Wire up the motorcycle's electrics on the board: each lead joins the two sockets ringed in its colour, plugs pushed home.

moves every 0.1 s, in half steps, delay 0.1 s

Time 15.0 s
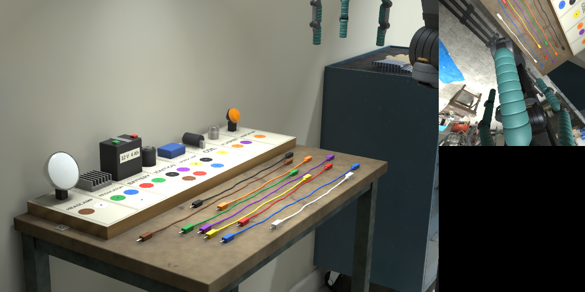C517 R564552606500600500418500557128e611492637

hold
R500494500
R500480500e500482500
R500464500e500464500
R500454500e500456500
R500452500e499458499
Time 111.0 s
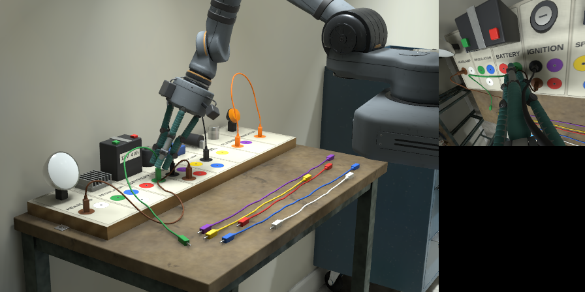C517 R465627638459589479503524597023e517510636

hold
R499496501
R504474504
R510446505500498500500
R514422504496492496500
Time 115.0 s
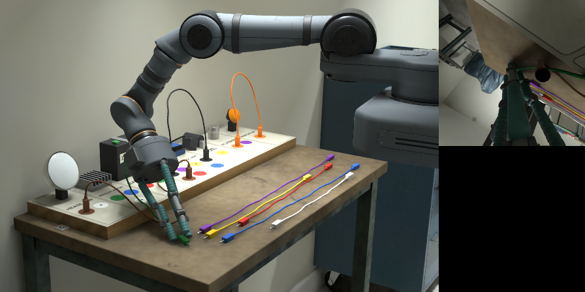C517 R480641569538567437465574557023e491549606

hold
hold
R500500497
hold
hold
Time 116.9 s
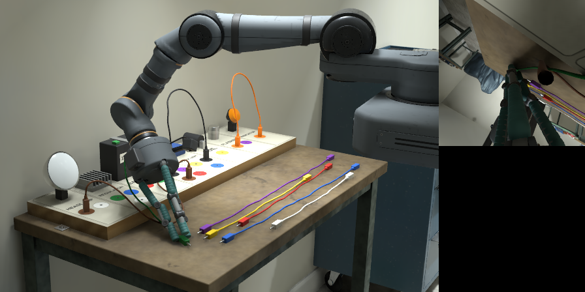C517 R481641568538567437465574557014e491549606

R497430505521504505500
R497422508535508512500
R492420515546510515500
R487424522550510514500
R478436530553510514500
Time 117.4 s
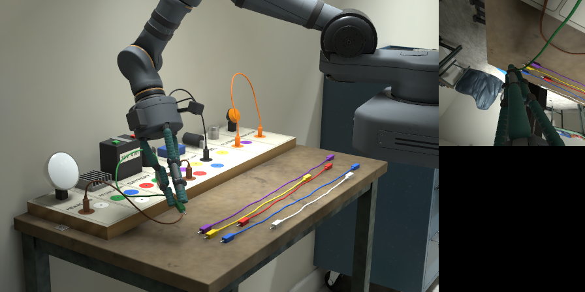C517 R479622571526586455464552578014e496519600

R471448537553512514500
R467464541554512516500
R464478543554512516500
R459488542554512516500
R455494540556512517500
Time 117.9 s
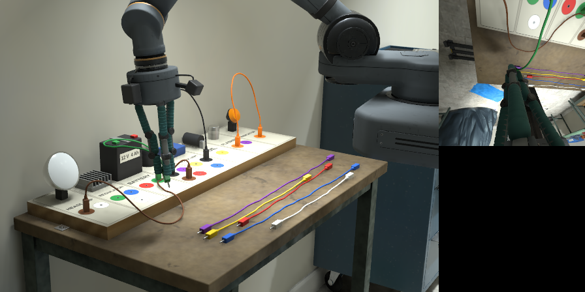C517 R471611581510599499470505595014e507499584

R454498538557512519500
R453498537557512519500
R451500535556512517500
R448504538556512517500
R441510545551510519500
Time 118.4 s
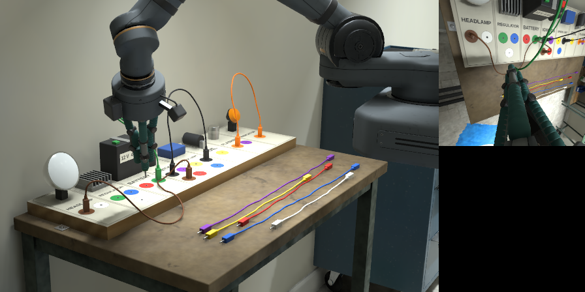C517 R460610591499589545484455588014e504503567

R433514551544508517500
R439526555528504510500
R450536550
R470540532501500501500
R486536515
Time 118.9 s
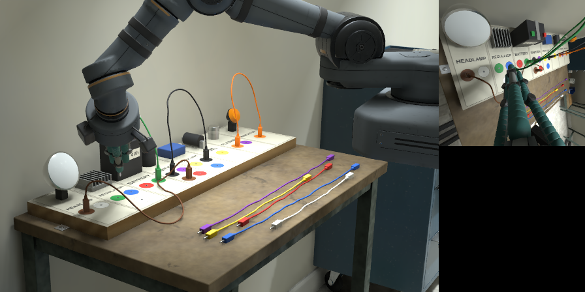C517 R445617604495574567492433574014e494522561

R497524503
hold
hold
hold
hold
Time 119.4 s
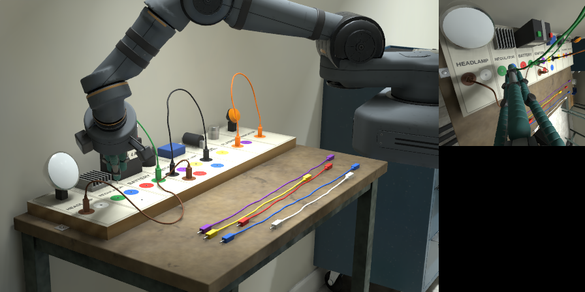C517 R445621604494575566493434574014e492527562

hold
R500502500
R501508499503500500500
R500516497504500502500
R499524496
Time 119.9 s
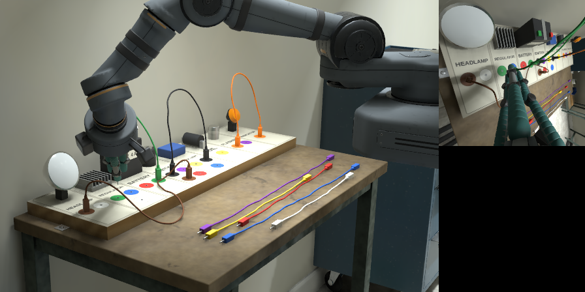C517 R445622604495574567493433574014e492527562

R499526499
R500520500
R501516501
R500512500
R500512500
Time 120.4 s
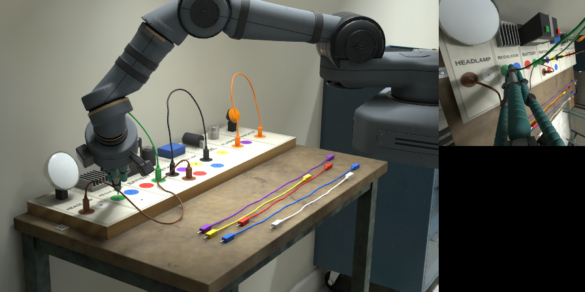C517 R445627604494573568493432573014e491532561

R500512500
R500512500
R500508500
hold
hold
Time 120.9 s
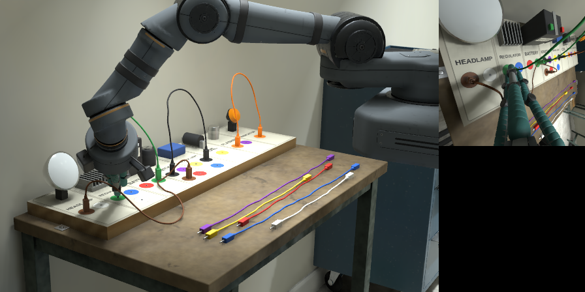C517 R445630604494573568493432573014e490534561

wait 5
R501508499499500499500
R501514499
R501520499
R501522499497502497500
R501522501
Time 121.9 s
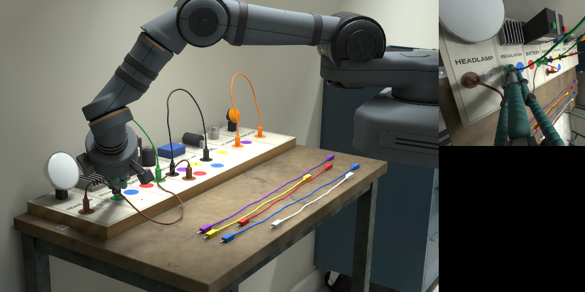C517 R445631604494573568493431573014e490536561

R501524501
R501522501
R501516501
R501506501
R503496500497500497510
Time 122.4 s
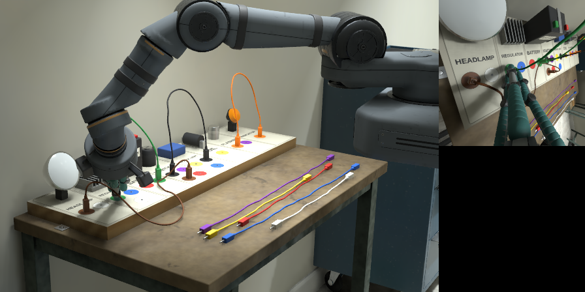C517 R444632604495573568493432573014e490538561

R503494500499500499509
hold
hold
hold
hold
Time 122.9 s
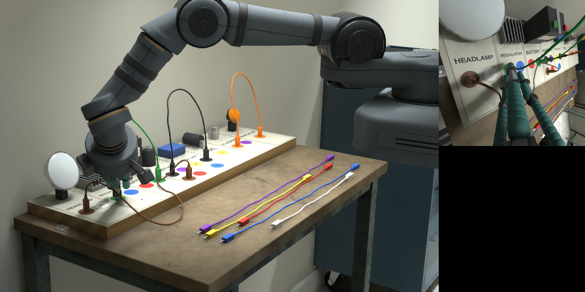C517 R445631604495574567493432573023e490536561

R499474490
R501444480497500500500
R505416469485502498500
R512406468471508494500
R517410474458512495500
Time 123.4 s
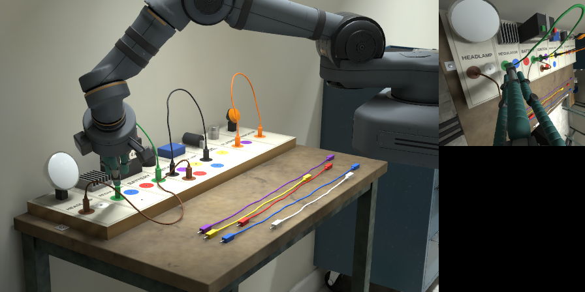C517 R445618599496579562493438578023e492526561

R527424482449516494500
R546440491445518493500
R564454499444518494500
R576472507445520498500
R583484515446522500500
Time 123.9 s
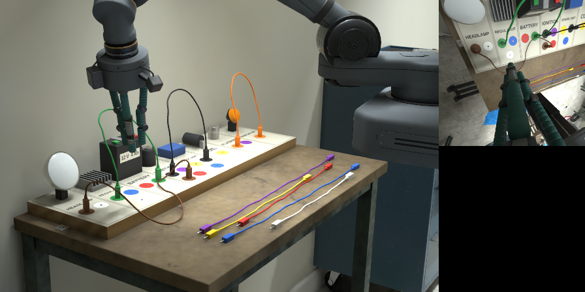C517 R457601595505598520503480598023e503503578

R587496519446524500500
R587502522448524501500
R589510525449526506500
R591514524449526508500
R592520525450526510500
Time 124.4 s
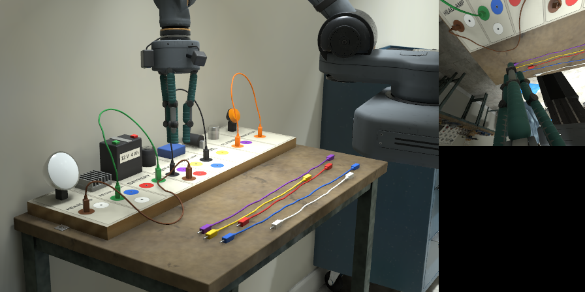C517 R480602600500596473524526594023e519491603

R589524525451526514500
R588532523454526517500
R588538523455524519500
R585546520456522523500
R580552517459520526500
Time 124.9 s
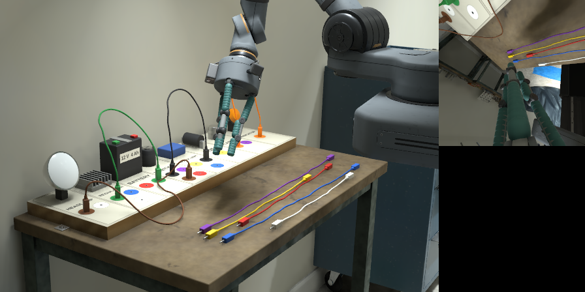C517 R504610606477575438535566566023e531496636

R576562513460518527500e580644662
R568570504466516528500
R552576486478510520500
R535578477491504511500
R512564471
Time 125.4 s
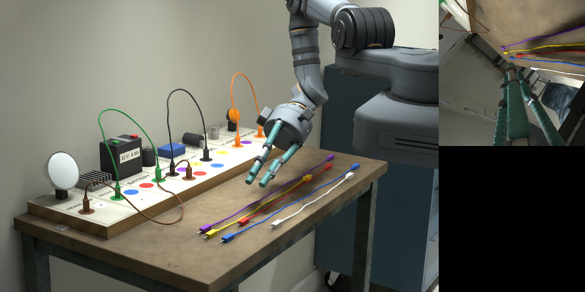C517 R521628607453545424524589538023e551534674

R496546471501498499500
R494524481
hold
hold
hold
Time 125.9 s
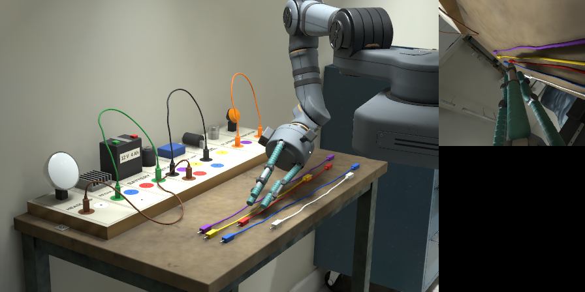C517 R521636603453545424523589538023e551547675

hold
R491504487
R482506473
R477510462501500499500
R475514460
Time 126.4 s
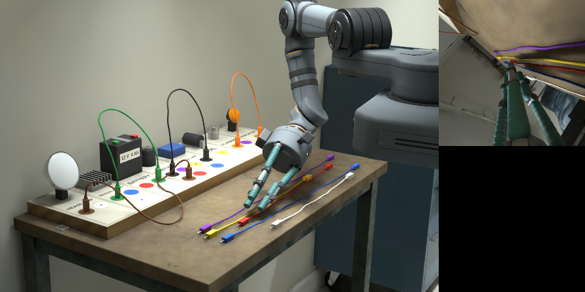C517 R518637599453545424524589539023e548548673

R481518469
R488520481500500500500
R495516491
R497510497500500500477
R499510496
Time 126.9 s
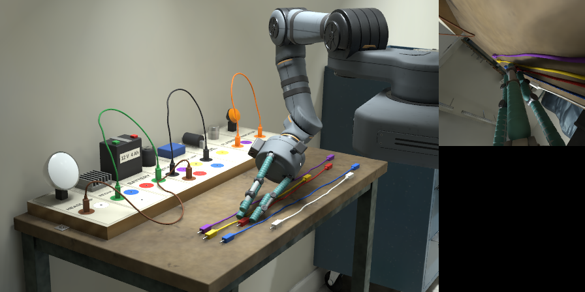C517 R515641594453545425524589539023e542553668

hold
hold
hold
R502506493
hold
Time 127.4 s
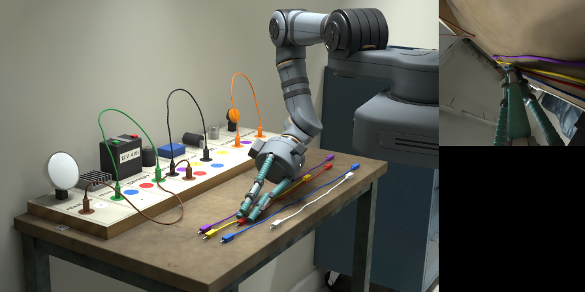C517 R514641594452545425523589538014e542553668

hold
hold
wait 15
R500480497502496496500
R497452503503496492500
R488432508511494482500
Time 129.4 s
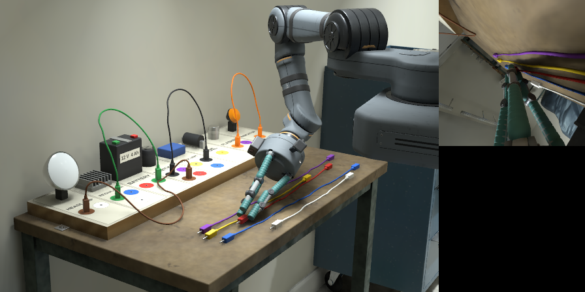C517 R514638593454547425525588540014e541551668

R478422511517488471500
R467424514525482465500
R457430517529480466500
R448438522532478469500
R442448531534476472500
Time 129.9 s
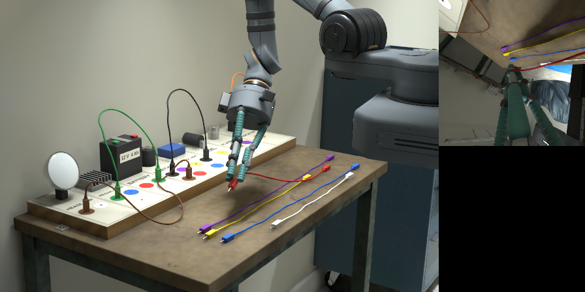C517 R506619597480572434540568562014e526511646

R437464535538474477500
R433476536544474480500
R431484534546474486500
R433490533550474490500
R437496529551474494500
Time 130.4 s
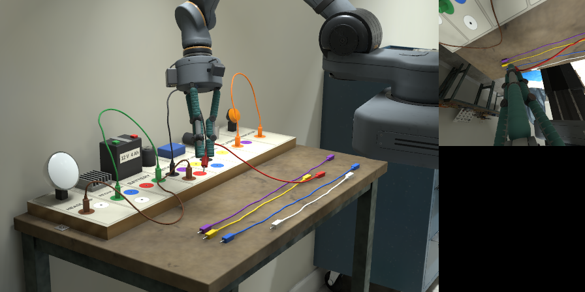C517 R489610606508593464532532589014e518497618

R440498526551474497500
R445498525554476500500
R449500524554480503500
R452502521556482506500
R454504520555482507500
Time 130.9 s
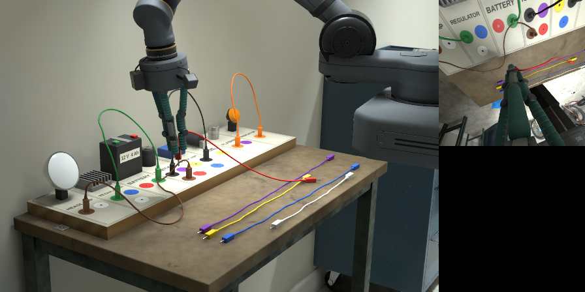C517 R475610612512599512513487598014e510498598

R445508528551486509500
R433516539542490511500
R435528544525494507500
R449536542
R470540529
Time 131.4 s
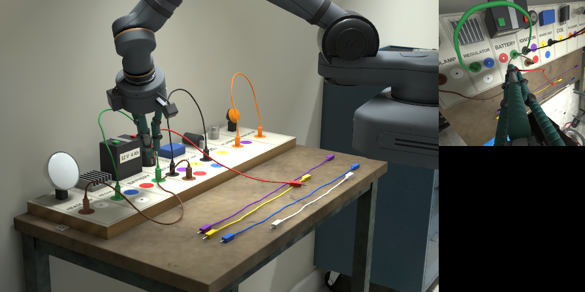C517 R460614620504589545506455589014e501507585

R489536515501498501500
R498522504
hold
hold
hold
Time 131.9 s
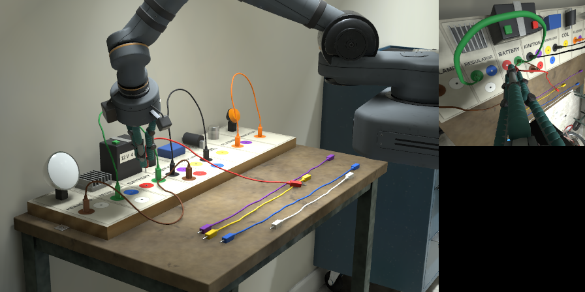C517 R457620623503589545505454589014e497513586

hold
hold
hold
R501510504499502501500
R502518506498504504500
R502524506
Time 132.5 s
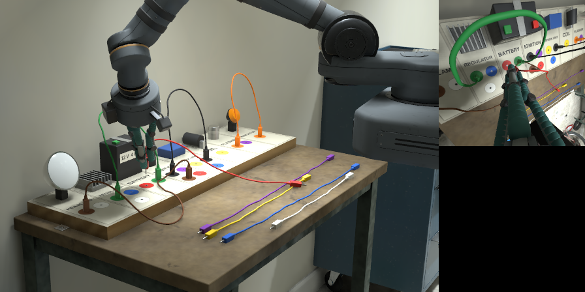C517 R458621623503589545507455589014e497514587

R500524503
R500520500
R499516499
R499512499
R500512500
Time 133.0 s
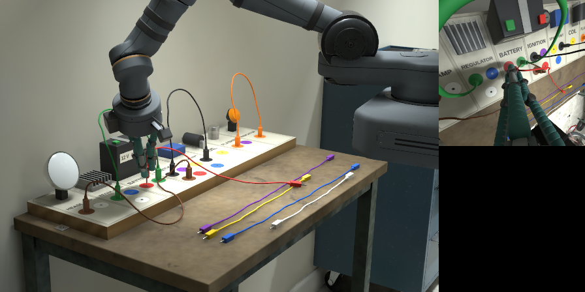C517 R458627624503589545508455589014e495517588

R500512500
R500512500
R500508500
hold
hold
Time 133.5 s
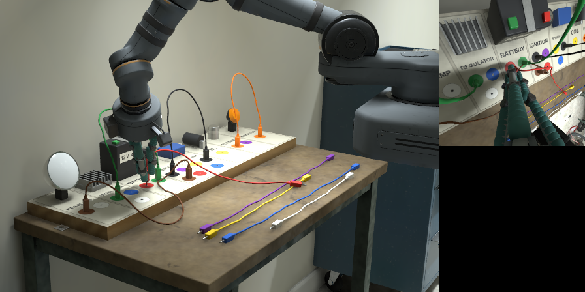C517 R458629624503589545508455589014e494519587

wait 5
R500510500
R501516499499498499500
R500520500
R500520500
R501524501
R501526501
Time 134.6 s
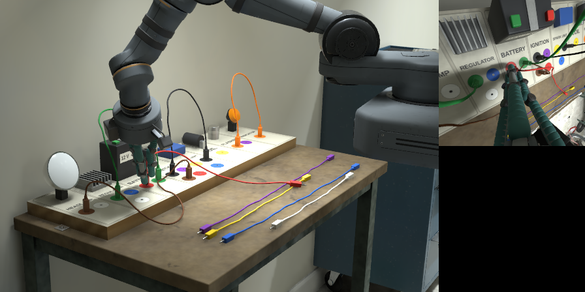C517 R458630624502589546507454589014e493521587

R500522503
R501518501
R501508501
R501498499497500500510
R501496499497500500509
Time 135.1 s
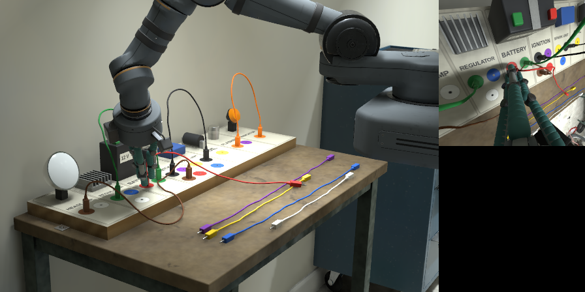C517 R458631624502589546507454589014e493521587

hold
R501498501
hold
hold
hold
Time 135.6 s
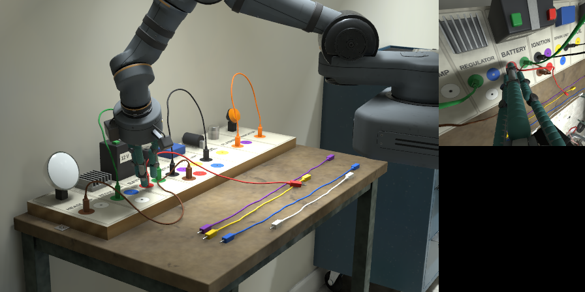C517 R458631624502589545507455589023e494520588

hold
R499474493
R499442487500502497500
R501412480500504492500
R505394479499510484500
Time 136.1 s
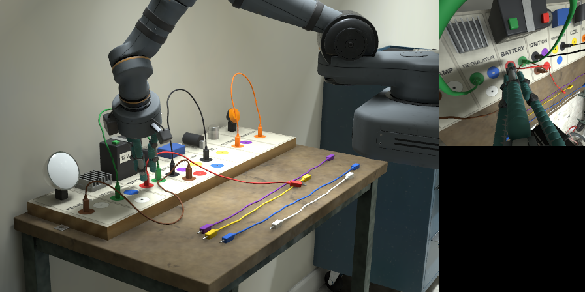C517 R458625622503589545507455589023e495516587

R524392484496514474500
R550404496495518467500
R581440516495520464500
R606476534495522464500
R616504546496522463500
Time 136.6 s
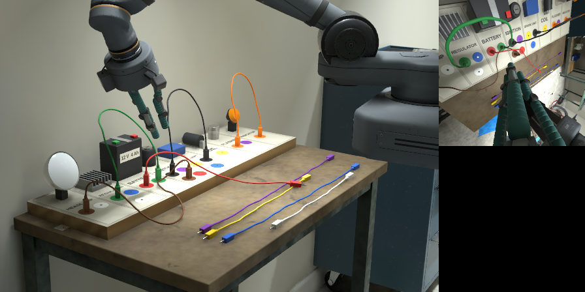C517 R468600620528588539508457590023e499510587

R613520549496522463500
R612534545495522461500
R608542543495520461500
R602552543495520464500
R597560540496520466500
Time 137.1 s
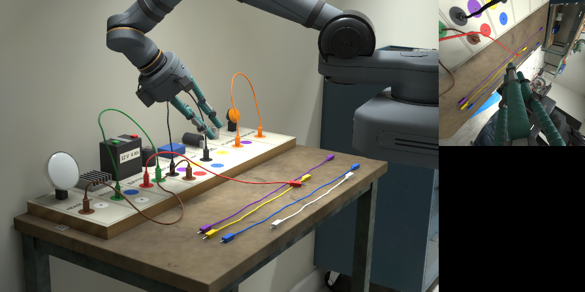C517 R497606632562574527511458590023e497517601

R593568535496520466500
R589572531496518469500
R579570526497512481500
R568562520499504493500
R555548510
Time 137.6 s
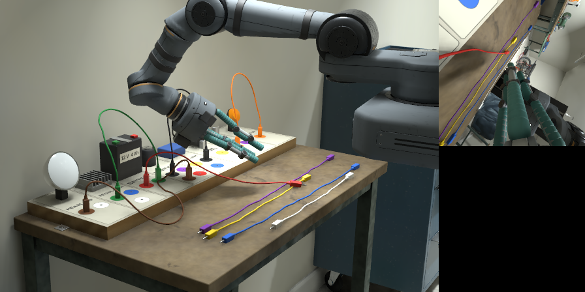C517 R522624641583554512515458589023e495540617

R539534505500500500500
R520518504
hold
hold
hold
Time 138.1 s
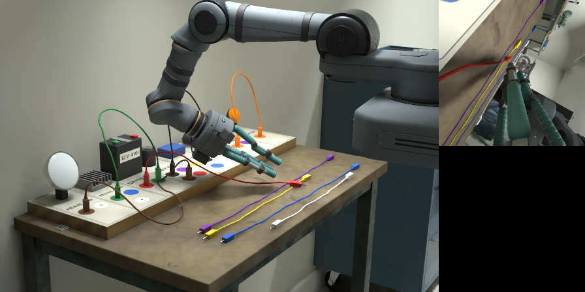C517 R531632643584553512514457589023e496543621

R511504503498496510500
R524510506496492520500
R534512508494488527500
R535512506494488529500
R532512506493488531500
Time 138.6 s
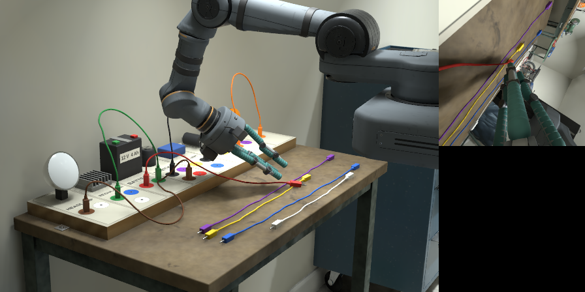C517 R535634644576563515514461591023e499534622

R529514506493490528500
R528520504495494518500
R525524504
R517520504
R507514502500500500477
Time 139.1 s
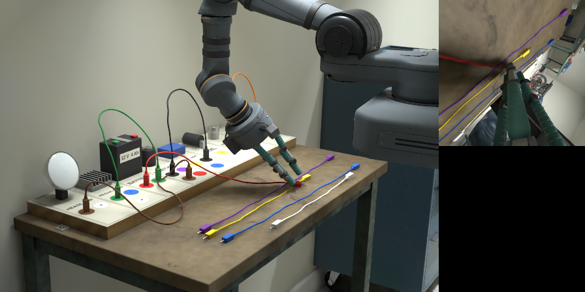C517 R543639645561577517515468594023e505524628

R503508500
hold
R501500501
hold
hold
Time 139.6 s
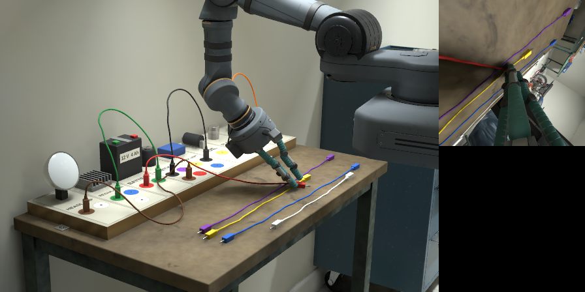C517 R545641646561577517515468594014e505525629

hold
hold
hold
hold
R497476500
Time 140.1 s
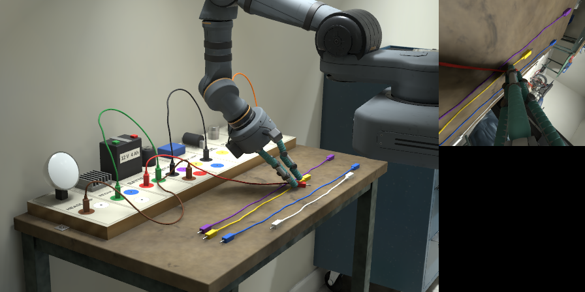C517 R545641646561577517515468594012e505525629

R494448500496498501500
R483428499480496505500
R469416498464494511500
R452418497455496519500
R437426495455498527500
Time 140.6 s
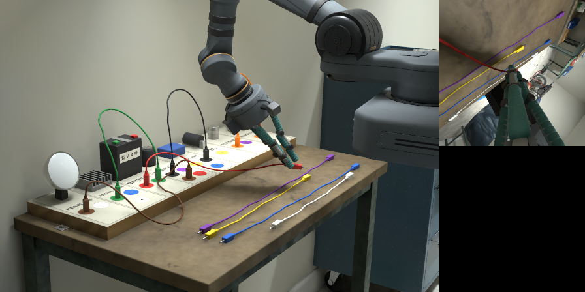C517 R541626645557581509512481597012e513510628

R424442493458498537500
R420456491465498545500
R424472493470500551500
R425480497477502555500
R433488503482500558500
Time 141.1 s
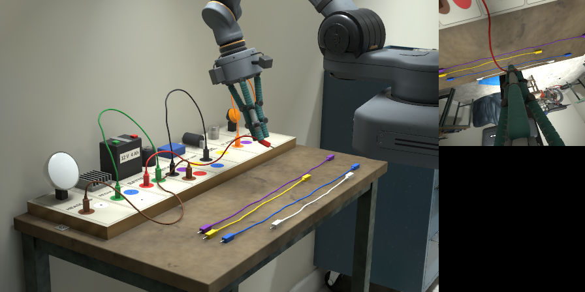C517 R522612643526594480508519598012e528496632

R440494508487498560500
R446496511491498562500
R448498517495498561500
R442504525498496555500
R433510530502496547500
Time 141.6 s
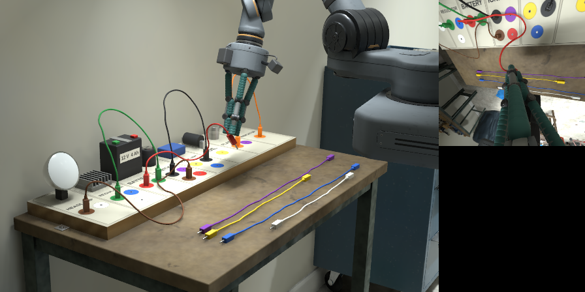C517 R506610645476592469492530595012e541493640

R430524530501498528500
R438538523
R461542513
R486538505
R499524501
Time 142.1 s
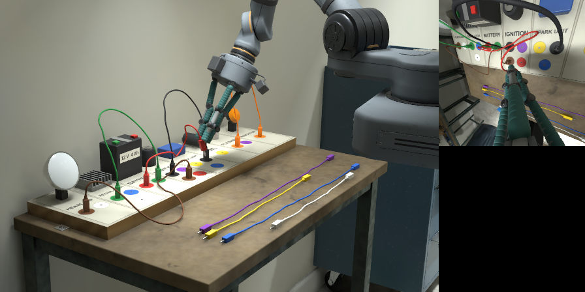C517 R491616651458585468484527595012e537503649

R500508500501500501500
hold
R500500500
R500502500500500503500
R500506503499498511500
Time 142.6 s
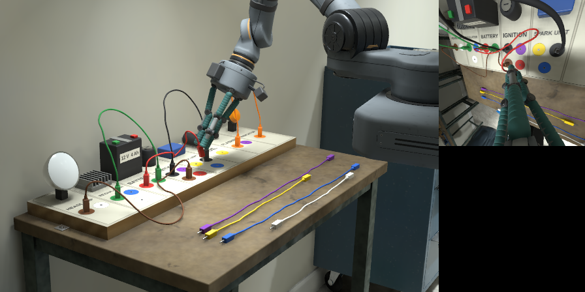C517 R490619651457585469484526595012e536505650

R500508506499496520500
R500510508500496524500
R500512508500496524500
R498516504
R499522501500500506500
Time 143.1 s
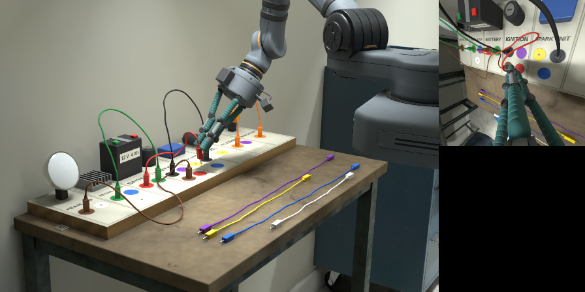C517 R490622653445577468477523594012e540511656

R500520500
R501516499
R500510500
R500508500
R500508500
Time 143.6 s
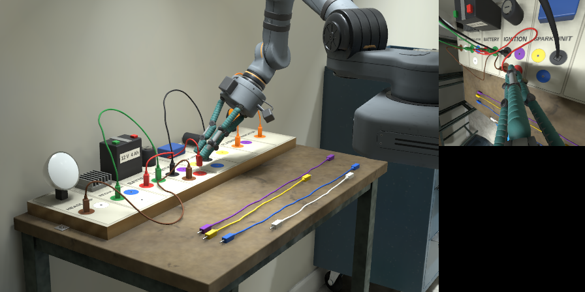C517 R490626653443575467476523594012e540515659

R500508500
hold
hold
R501500501
R501494501
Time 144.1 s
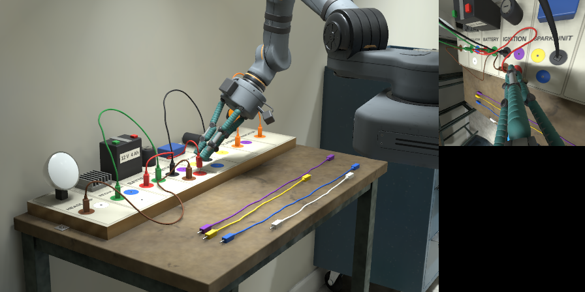C517 R490627653442575467476523594012e540516660

R503494497502498496500
R503496492
R500502492
R500508497
R500512500
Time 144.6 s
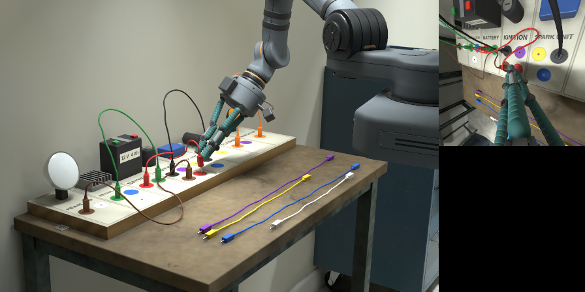C517 R491626652444576467476522594012e540515658

R500512500
R500514500
R500514500502498496500
hold
hold
